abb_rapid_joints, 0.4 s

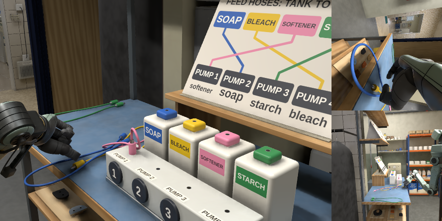R joints -10 2 130 67 -109 -112, 397 264 39, 43 63 -65, -80 60 5, 9, tips 23 36 128, 24 76 130, 8 52 88, -14 48 79. Torso joints 546. Base. Camera 904 -453 443, -31 89 -32, 94 33 0
MoveAbsJ [-9.7,1.7,130.5,67.3,-108.5,-112.1], vmax, fine, tool0;
g_MoveTo 9.0;
Set_thumb [22.5,36.1,128.3];
Set_index [23.7,76.3,130.1];
Set_middle [8.0,52.1,87.8];
Set_ring [-13.5,48.1,78.7];
Set_torso [546.4];
Set_base [0.0,0.0,0.0];

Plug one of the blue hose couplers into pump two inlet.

MoveAbsJ [-9.4,-6.2,137.4,67.2,-108.3,-113.1], vmax, fine, tool0;
g_MoveTo 10.2;
Set_thumb [22.6,35.4,128.3];
Set_index [23.4,77.1,130.0];
Set_middle [8.0,52.8,89.8];
Set_ring [-13.6,48.2,79.5];
